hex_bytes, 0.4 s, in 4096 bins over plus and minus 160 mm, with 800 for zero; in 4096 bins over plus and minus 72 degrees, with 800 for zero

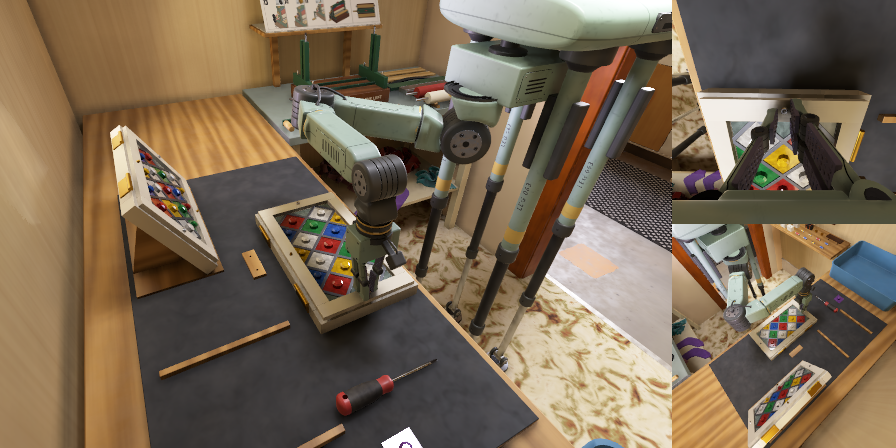R 77 554 518, 0 100 0, -88 0 -48, 15. Base. Camera 622, 2 61 79, 100 -3 0

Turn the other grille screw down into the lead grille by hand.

81F8467FA80A802275DEE800800800
